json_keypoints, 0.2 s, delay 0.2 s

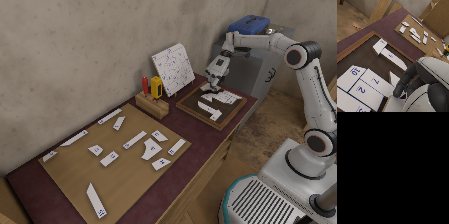R 637 -61 48, -2 -1 -100, -14 99 0, 21, tips 25 37 155, 24 95 157, 9 64 89, -14 61 79, -31 60 72. Base. Camera 119 822 744, 54 -50 -67, -67 -74 1
{"arm": {"points": [639.9, -60.3, 168.3, 640.1, -81.7, 48.4, 634.4, -40.6, 48.3], "thumb": [25.3, 37.0, 155.0], "index": [23.9, 95.4, 156.5], "middle": [8.9, 64.2, 88.9], "ring": [-14.5, 60.8, 79.2], "little": [-31.5, 59.9, 72.3]}, "base": [0.0, 0.0, 0.000]}

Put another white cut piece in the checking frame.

{"arm": {"points": [639.9, -58.2, 167.6, 639.1, -72.4, 47.7, 635.5, -46.1, 47.6], "thumb": [26.4, 53.8, 148.7], "index": [25.9, 81.2, 150.5], "middle": [8.9, 64.2, 88.8], "ring": [-15.0, 60.6, 79.6], "little": [-30.9, 59.8, 72.3]}, "base": [0.0, 0.1, 0.000]}
